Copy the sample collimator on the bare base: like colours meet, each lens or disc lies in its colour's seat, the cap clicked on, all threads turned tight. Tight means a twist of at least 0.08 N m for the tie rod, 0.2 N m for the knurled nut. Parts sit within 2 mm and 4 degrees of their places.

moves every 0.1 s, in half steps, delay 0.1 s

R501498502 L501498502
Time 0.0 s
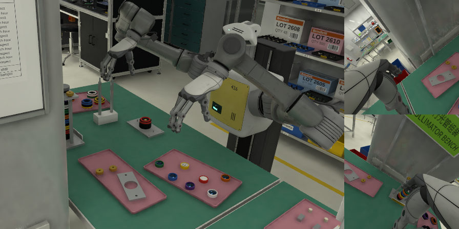C525 R460618581500600500419500441104t509490633i525612635m507613635r489613631e458598674 L524610475500600500581500559103t509510633i525388635m506387635r489387631e620605472

R501496502 L501494502
R503486501e499490498 L501486502e496490500
R503474501e499478498 L503474503e497476499
R503462503e499466498 L503462503e497466499
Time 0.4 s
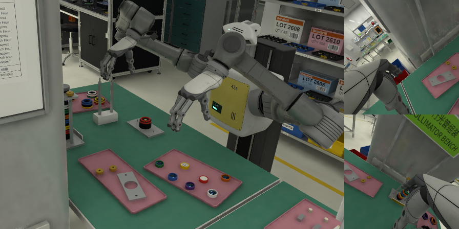C525 R460616581500600500419500441104t509490633i525612635m507613635r489613631e458597674 L524609475500600500581500559103t509510633i525388635m506387635r489387631e619604472

R501454504e499460496 L503452503e494460500
R501446502e500456496 L501446502e491456499
R501452502e499458496 L501452502e494458500
R503454501e499458496 L501454502e496458500
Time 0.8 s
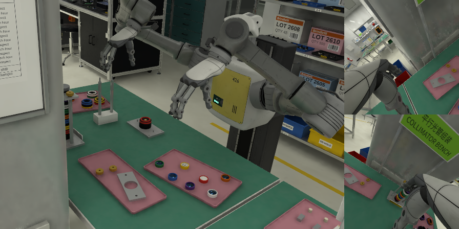C525 R460607581500600500419500441104t509490633i525612635m507613635r489613631e458588674 L524599475500600500581500559103t509510633i525388635m506387635r489387631e619595472

R503454501e499458496 L503454501e496458500
R503454501e499458496 L503454501e496458500
R501458502e499460498 L503458501e497460499
R501458502e499460498 L501456502e496460500
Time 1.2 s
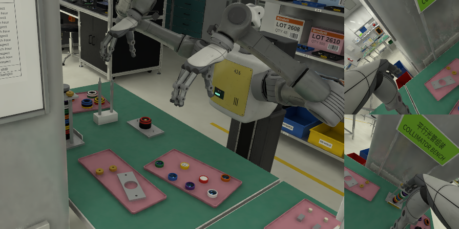C525 R460597581500600500419500441104t509490633i525612635m507613635r489613631e458579674 L524590475500600500581500559103t509510633i525388635m506387635r489387631e619586472

R501460504e499462498 L501458504e496462500
R503458503e499462498 L501458504e496462500
R503460501e499464496 L501460502e496464500
R501460502e499464496 L503460501e496464500
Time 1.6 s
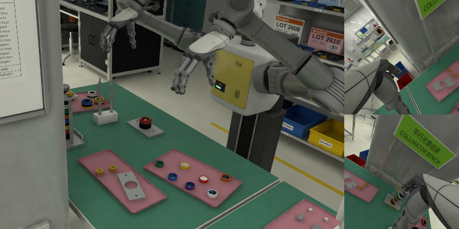C525 R460589581500600500419500441104t509490633i525612635m507613635r489613631e458570674 L524581475500600500581500559103t509510633i525388635m506387635r489387631e619577472

R501460502e497464497 L503460501e496464500
R501456502e499460496 L501456502e496460500
R503458501e499460496 L501458504e496460500
R503460503e499462498 L501458504e496462500
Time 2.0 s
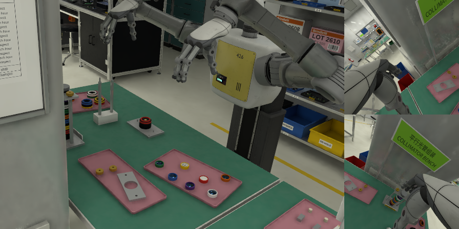C525 R460581581500600500419500441104t509490633i525612635m507613635r489613631e458562674 L524573475500600500581500559103t509510633i525388635m506387635r489387631e619569472

R503462503e497464499 L503462501e496464500
R501468502e497466499 L503468501e499466498
R501480502e497478499 L501480502e499478498
hold
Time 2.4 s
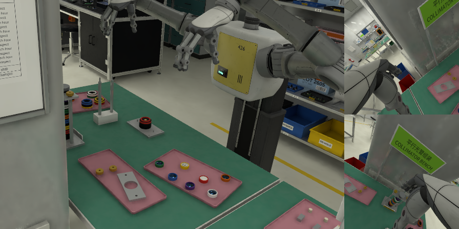C525 R460574581500600500419500441104t509490633i525612635m507613635r489613631e458554674 L524566475500600500581500559103t509510633i525388635m506387635r489387631e619561472

hold
hold
L503496503
hold
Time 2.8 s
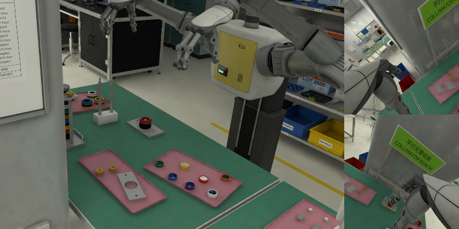C525 R460573581500600500419500441104t509490633i525612635m507613635r489613631e458553674 L524566475500600500581500559103t509510633i525388635m506387635r489387631e619560472

B499498501
B496492503
B491481507
B485468512
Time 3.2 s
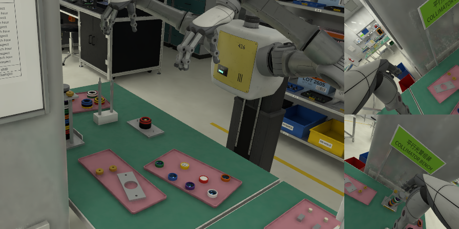C525 R460573581500600501419500441104t509490633i525612635m507613635r489613631e458553675 L525566476500600501580500560103t509510633i525388635m506387635r489387631e620560473

B480457516
B476450518
B473444520
B472441522
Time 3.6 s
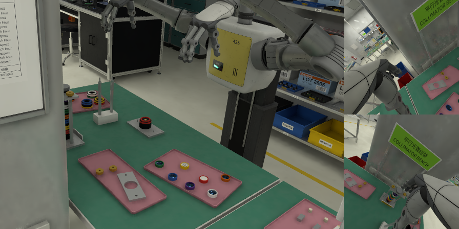C525 R458573596500600500422500437104t509490633i525612635m507613635r489613631e452553687 L527565494500600500578500563103t509510633i525388635m506387635r489387631e623559492

B472440523
B473442522
B474446520
B478454517
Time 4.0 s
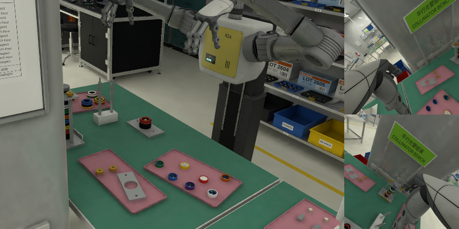C525 R455573613500600500427500432104t509490633i525612635m507613635r489613631e443553704 L531565516500600500573500568103t509510633i525388635m506387635r489387631e626560520

L502500499 B482462514
B487473510
B492485506
hold
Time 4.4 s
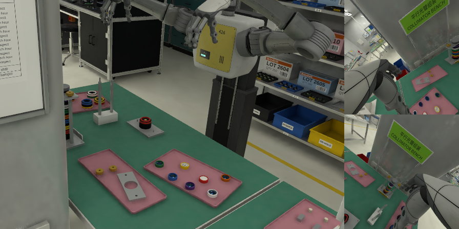C525 R452573624500600500429500429104t509490633i525612635m507613635r489613631e436553715 L531565530500600500571500571103t509510633i525388635m506387635r489387631e627560540

hold
hold
hold
hold
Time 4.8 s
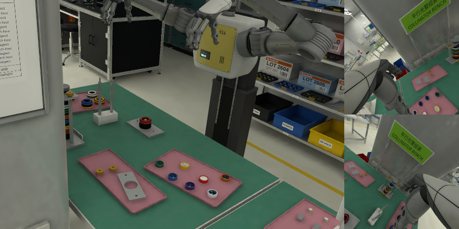C525 R453573623500600500429500429104t509490633i525612635m507613635r489613631e436553715 L532566529500600500570500571103t509510633i525388635m506387635r489387631e627560541

hold
hold
hold
hold
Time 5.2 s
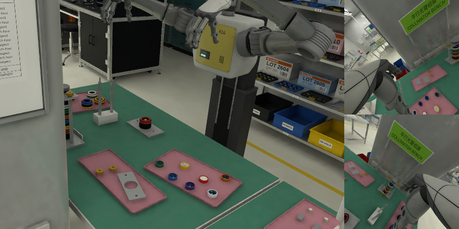C525 R453573624500600500429500429104t509490633i525612635m507613635r489613631e436553716 L532565530500600500570500571103t509510633i525388635m506387635r489387631e627560541

Lr500501500
Lr499519501
Li501500500r499551488
Lr500566456
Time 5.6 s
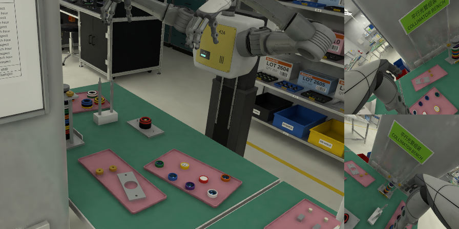C525 R453573624500600500429500429104t509490633i525612635m507613635r489613631e436553716 L532565529500600500570500571103t509510633i525388635m506387635r488400632e627560541

Lr501546447
Lr502517459
hold
Lr501501493
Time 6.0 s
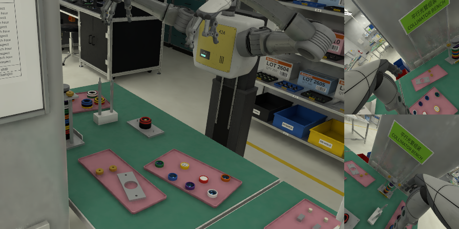C525 R453573624500600500429500429104t509490633i525612635m507613635r489613631e436553716 L532565529500600500570500571103t509510633i526388635m506387635r489457580e627560541

Lr500499495
Rr500499500
Rr499481501
Rr499449488
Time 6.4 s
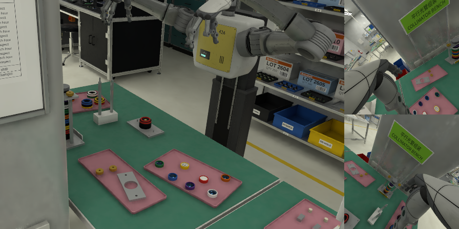C525 R453573624500600500429500429104t509490633i525612635m507613635r489612631e436553716 L532565529500600500570500571103t509510633i526388635m506387635r489457572e627560541

Ri501500500r500435456
Rr501455445
Rr502483459
hold
